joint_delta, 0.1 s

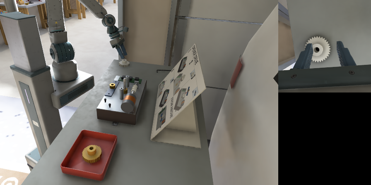R joints 110 -13 69 139 -6 24 -140, 332 -253 79, 10 -42 -90, -96 -27 2, 48. Torso joints 432. Base. Camera -649 -911 573, 73 40 -55, 50 -86 5

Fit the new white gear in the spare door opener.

R535512566488478496531500 B500500500
